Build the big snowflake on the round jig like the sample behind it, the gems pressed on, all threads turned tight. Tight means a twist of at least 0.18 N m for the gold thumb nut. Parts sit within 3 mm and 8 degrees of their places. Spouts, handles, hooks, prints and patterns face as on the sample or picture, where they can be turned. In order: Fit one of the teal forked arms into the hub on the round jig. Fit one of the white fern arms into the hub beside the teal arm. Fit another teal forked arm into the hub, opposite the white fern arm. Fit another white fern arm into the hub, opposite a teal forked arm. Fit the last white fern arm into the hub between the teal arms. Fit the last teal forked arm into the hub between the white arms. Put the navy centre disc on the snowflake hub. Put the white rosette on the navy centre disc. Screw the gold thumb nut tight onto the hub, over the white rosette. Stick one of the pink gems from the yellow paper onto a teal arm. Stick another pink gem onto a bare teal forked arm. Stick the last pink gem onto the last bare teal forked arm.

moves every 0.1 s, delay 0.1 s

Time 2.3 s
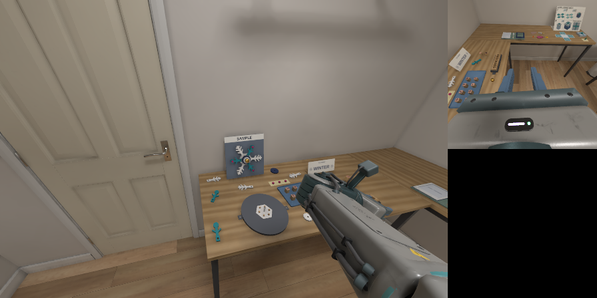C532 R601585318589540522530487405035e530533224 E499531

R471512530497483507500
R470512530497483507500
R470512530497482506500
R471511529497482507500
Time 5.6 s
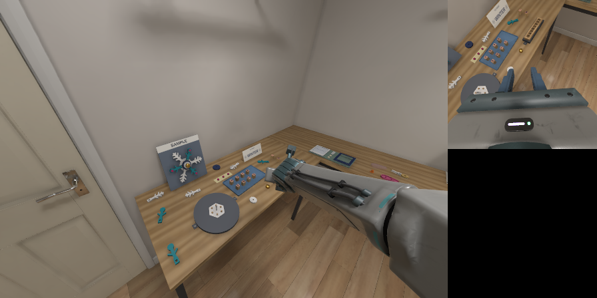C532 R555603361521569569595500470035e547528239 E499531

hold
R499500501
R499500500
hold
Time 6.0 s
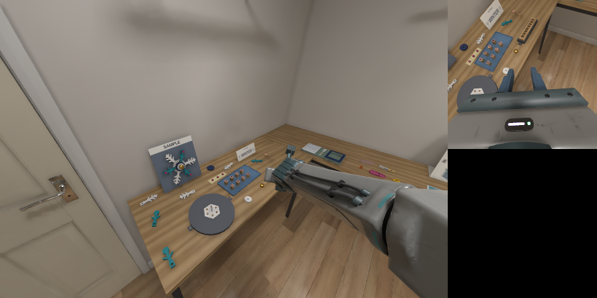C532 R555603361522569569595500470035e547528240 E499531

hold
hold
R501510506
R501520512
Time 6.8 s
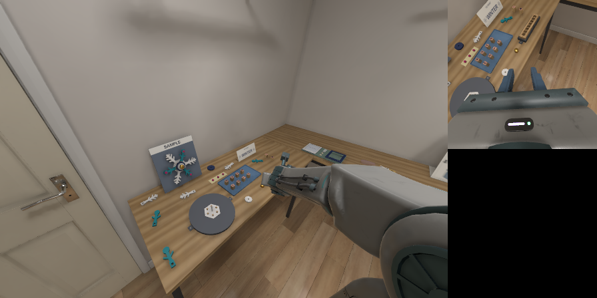C532 R555617370522569569595500470035e539525257 E499531

R501528515
R500526515
R496532518500499499500
R492540521500498500500e505508552
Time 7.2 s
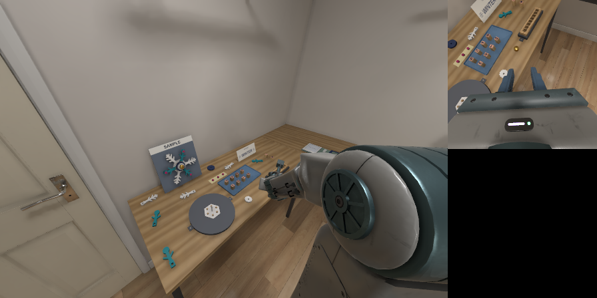C532 R555629376522570568596499470035e538526274 E499531

R481543519498495501500e508511552
R470541513497493501500
R456531503496491500500
R448521495495490501500
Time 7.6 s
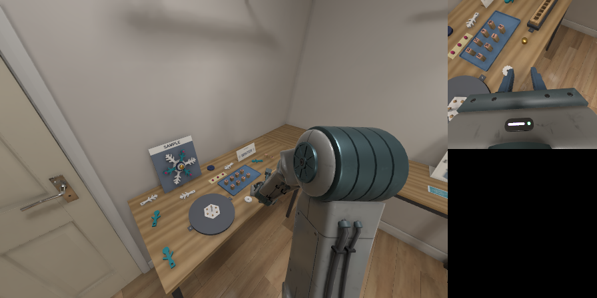C532 R543646381515573567598499479035e539530292 E499531

R446512487495488501500
R445507483494488501500
R445506480494488501500
R446505478494488500500
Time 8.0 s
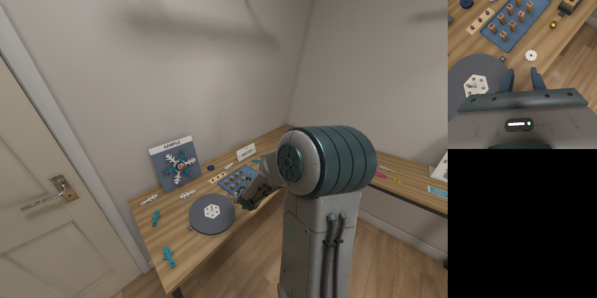C532 R523650376505577563600499494035e535530293 E499531

R448505475494488500500
R448505473494487500500
R450506471493487500500
R452506469493488499500
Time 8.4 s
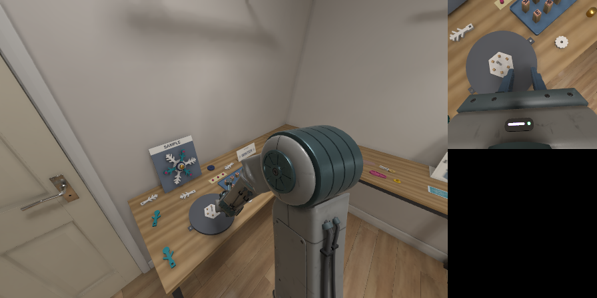C532 R502652365494583556599499512035e529530290 E499531

R452505467494488499500
R453505465494487499500
R456505464494487499500
R457505463494487498500
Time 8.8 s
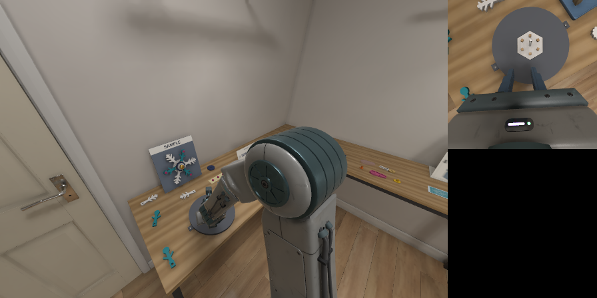C532 R480655349486588546595499532035e522530286 E499531

R458506461494488498500
R459506459493488498500
R460506458493487497500
R461506458494487497500e487504503
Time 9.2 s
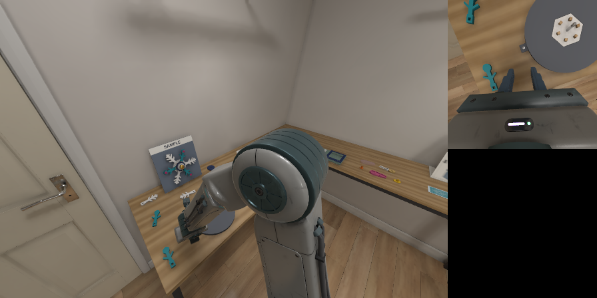C532 R463657333482592535588499548035e518531287 E499531

R463508459495488497500e483506504
R466511461495489497500e481508508
R475516471496491498500
R485519483497495499500
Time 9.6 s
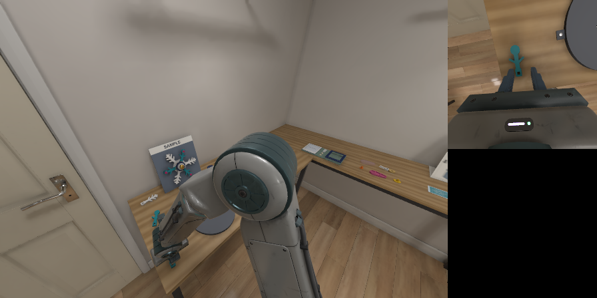C532 R450660318481595526580499561035e512533289 E499531

R493515493
R498507498
hold
hold
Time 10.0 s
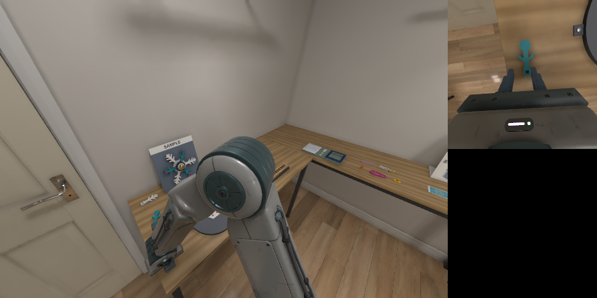C532 R447665315481595524578500563035e506536291 E499531

hold
hold
R505499498500499500500
R510499496
R513499496500499501500
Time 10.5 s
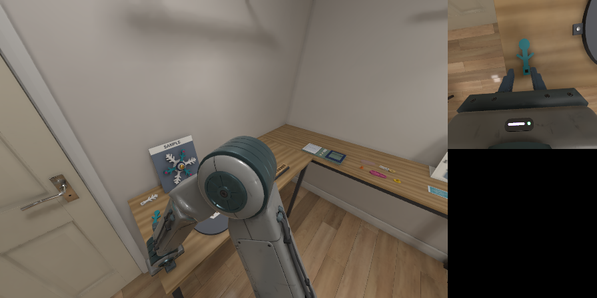C532 R449665315481595524578500563035e506535291 E499531

R511499496
R507500497
hold
hold
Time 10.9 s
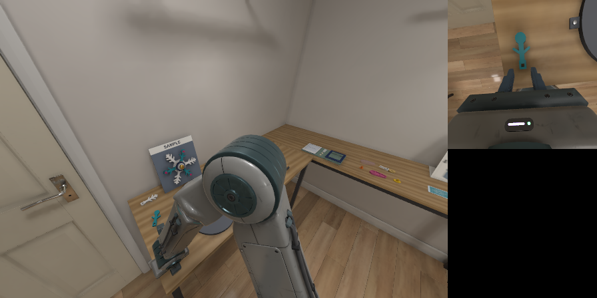C532 R452665313480595524577501564035e509534288 E499531

hold
R497507505
R493514509500500499500
R492518510
R493517508
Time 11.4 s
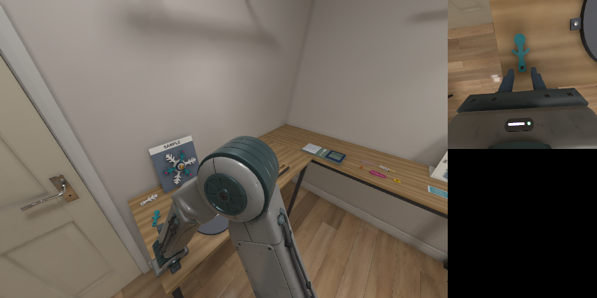C532 R451669316481595524577500564035e504537292 E499531

R496515504
R498512502
R499507501
hold
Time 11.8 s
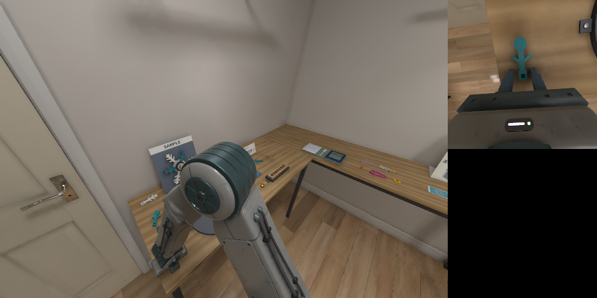C532 R449674318481595524577500564035e498539293 E499531

R500502501500500500464
hold
hold
hold
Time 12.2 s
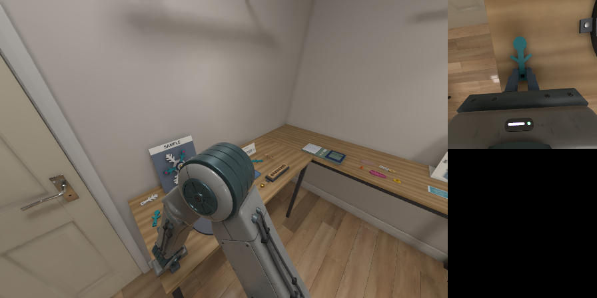C532 R449674318480595524577500564017e498539293 E499531

hold
hold
R499491501
R500478502
R502464503500503500500
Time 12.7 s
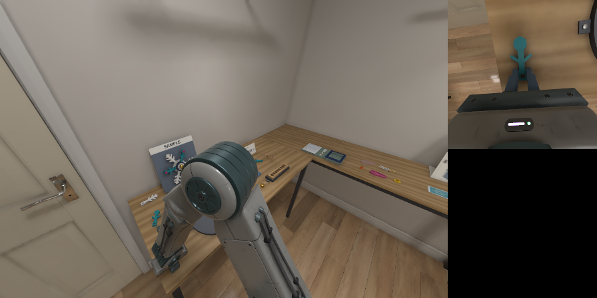C532 R449670318481595524577500564017e503537293 E499531

R505459505500507500500
R508471509500512500500
R510487513500517500500
R511498516500519500500
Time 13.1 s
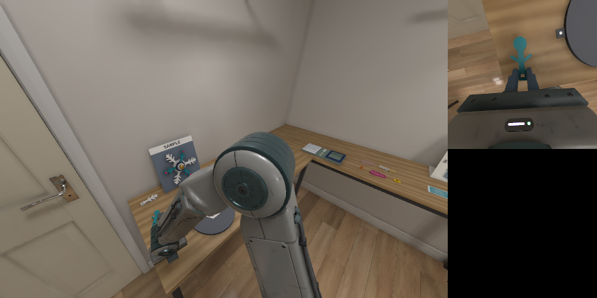C532 R452659322484595527586500550017e512533290 E499531

R511500517500519500500
R512500516500519500500
R512500516500520500500
R512500516500520500500
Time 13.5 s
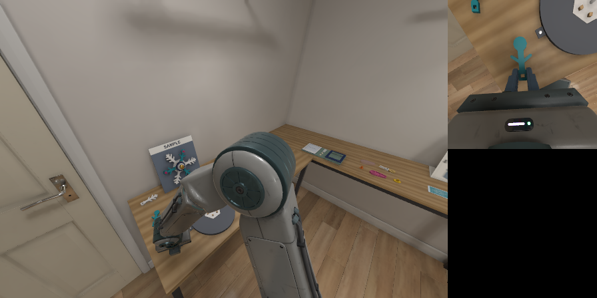C532 R456659327491595530596500528017e512533290 E499531

R512500516500519500500
R513500516500519500500
R513500515500519500500
R512499515500520500500
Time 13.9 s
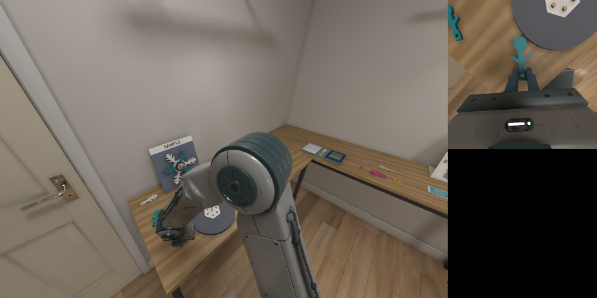C532 R462659335501595531600500496017e511534292 E499531

R512500515500520500500
R512500515500519500500
R512500515500519500500
R512500515500519500500
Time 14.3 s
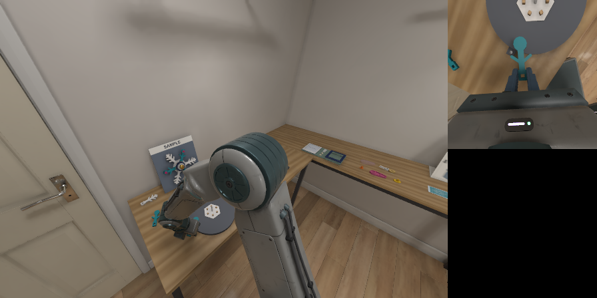C532 R467659341510595529595500468017e510535295 E499531

R511500515500519500500
R511500514500519500500
R512500514500519500500
R512500515500519500500
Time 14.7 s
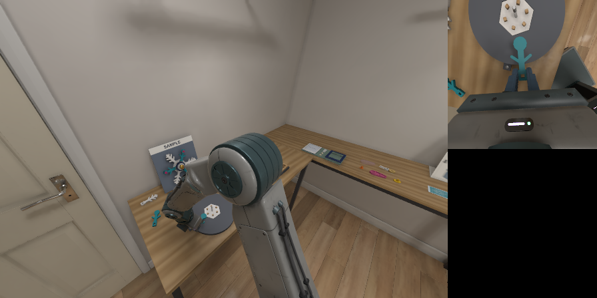C532 R471659347517595525583500443017e509537298 E499531

R512500515500520500500
R512500515500520500500
R511499514500519500500
R511499514500519500500
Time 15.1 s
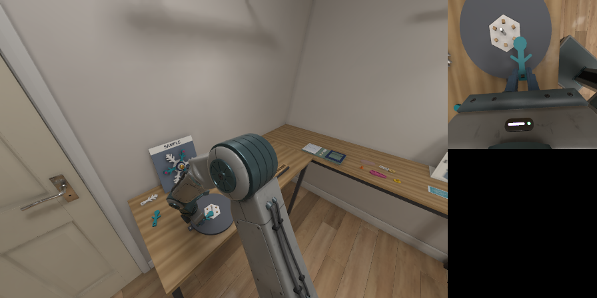C532 R476659353524595519563500423017e509539302 E499531

R511500514500519500500
R511500514501519500500
R512500514501519500500
R511500513500519500500
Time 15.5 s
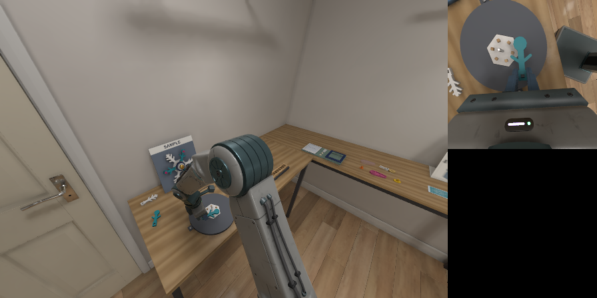C532 R481659359528595512540500408017e508541306 E499531

R511500514500520500500e497507509
R511500514500520500500e497507509
R510500514500519500500e498507510
R511500514500519500500
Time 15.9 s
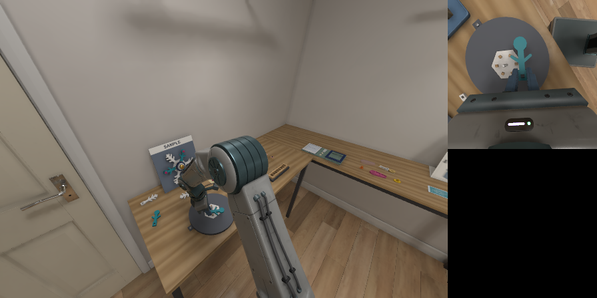C532 R485659365531595504512500401017e507544310 E499531

R511500514500519500500
R511500514500519500500
R510501513500519500500
R509507512500517500500
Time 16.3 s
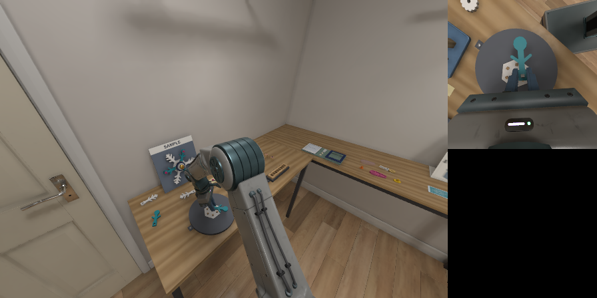C532 R489659370531595496487500401017e507547313 E499531

R508514511500515500500
R506520507500510500500
R502521503500505501500
R500514501
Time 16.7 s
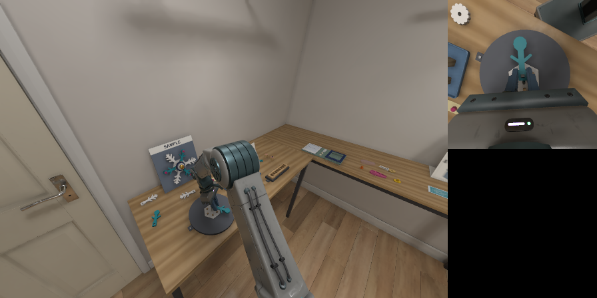C532 R492666374529595490469500405017e506552320 E499531

hold
hold
hold
hold
R504502497
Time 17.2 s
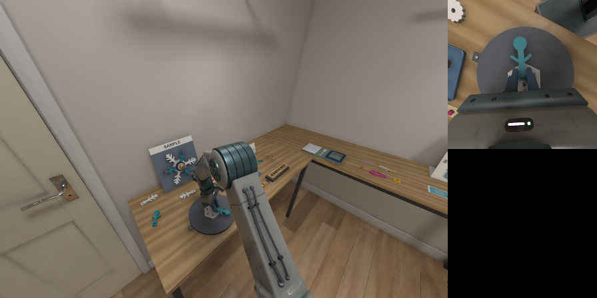C532 R492667374529595490469500405017e506553321 E499531

R508504495501500499500
R507504496
hold
hold
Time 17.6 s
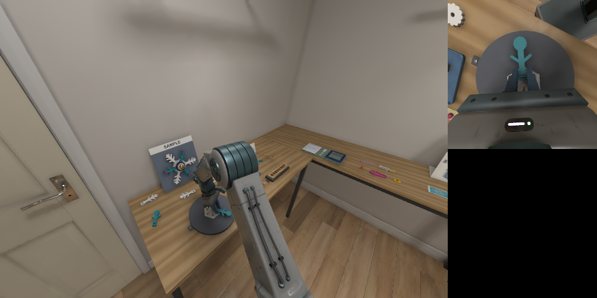C532 R494669373530595491469501405017e506552320 E499531

hold
R501502500499500500500
R502505500
R501507501
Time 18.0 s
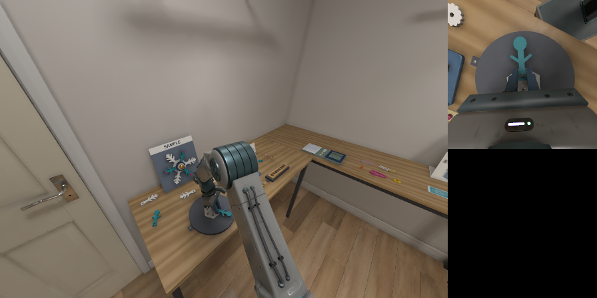C532 R494670373530595490469500405017e506553321 E499531

R500507500500500501500
R500504499500501501500
R500501499500502500500
R500500499
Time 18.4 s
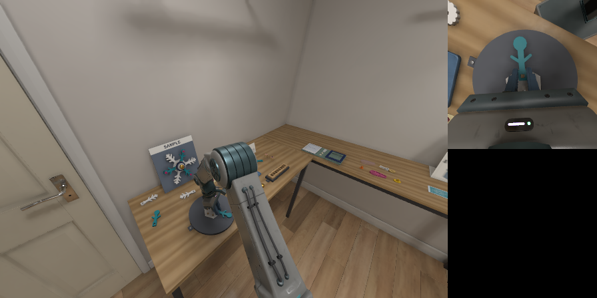C532 R494671372529595490468500405017e506554322 E499531

hold
hold
hold
R500500500500500500510
R500500500500500500508
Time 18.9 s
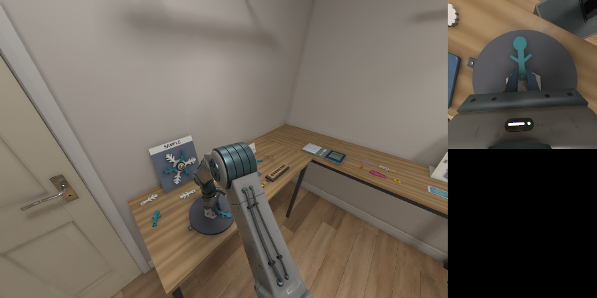C532 R494671372529595490467500406022e506554322 E499531

hold
hold
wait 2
R501489500
R499477501500499500511
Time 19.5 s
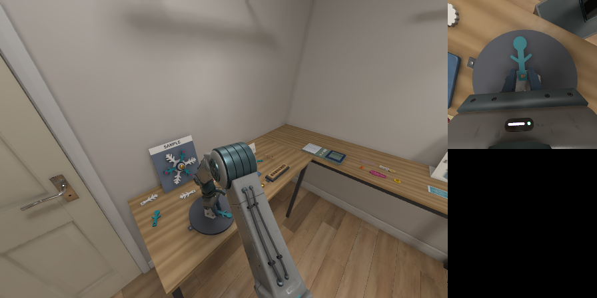C532 R494671372529595490467500406025e506553321 E499531

R492468505500495499500
R483469511500491497500
R474479518501487495500
R469492521501484493500
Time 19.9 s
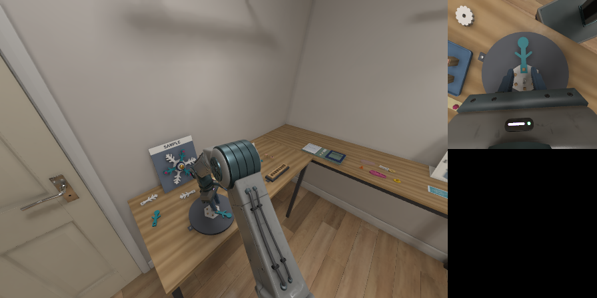C532 R489659376532594493476501403036e505552319 E499531

R467499523501482493500
R467500524501481493500
R467499523501482493500
R467500523501482493500
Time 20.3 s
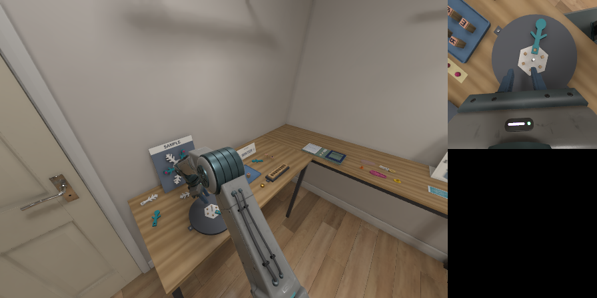C532 R476658385542591503502503400036e495561322 E499531

R466500524501482493500
R466499524501482494500
R466499523501482494500
R466500523501482494500
